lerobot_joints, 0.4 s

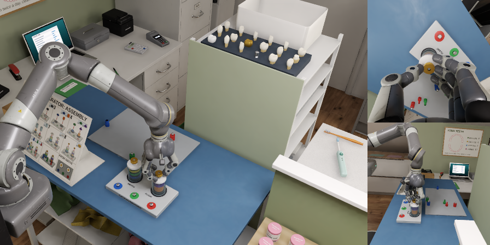R joints -14 62 -73 108 45 79 129, 470 -321 133, 0 0 -100, -53 85 0, 24, tips 0 -24 175, 30 17 177, 0 23 179, -30 16 177. Torso joints 871. Base. Camera -502 -842 1274, 71 31 -63, 44 -90 4
{"j1.pos": -13.6, "j2.pos": 62.3, "j3.pos": -73.4, "j4.pos": 108.4, "j5.pos": 44.5, "j6.pos": 79.4, "j7.pos": 129.4, "grip.pos": 16, "thumb_x.pos": 0.0, "thumb_y.pos": -23.8, "thumb_z.pos": 175.3, "index_x.pos": 30.3, "index_y.pos": 16.6, "index_z.pos": 176.8, "middle_x.pos": 0.0, "middle_y.pos": 23.4, "middle_z.pos": 178.6, "ring_x.pos": -30.3, "ring_y.pos": 16.4, "ring_z.pos": 176.8, "t1.pos": 871.4, "forward.pos": 0.0, "left.pos": 0.0, "turn_left.pos": 0.0}

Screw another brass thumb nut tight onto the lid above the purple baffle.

{"j1.pos": -13.6, "j2.pos": 62.2, "j3.pos": -73.4, "j4.pos": 108.5, "j5.pos": 44.5, "j6.pos": 79.3, "j7.pos": 129.4, "grip.pos": 22, "thumb_x.pos": 0.0, "thumb_y.pos": -29.5, "thumb_z.pos": 175.6, "index_x.pos": 30.3, "index_y.pos": 22.9, "index_z.pos": 176.8, "middle_x.pos": 0.0, "middle_y.pos": 28.4, "middle_z.pos": 178.1, "ring_x.pos": -30.3, "ring_y.pos": 22.7, "ring_z.pos": 176.8, "t1.pos": 871.4, "forward.pos": 0.0, "left.pos": 0.0, "turn_left.pos": 0.0}
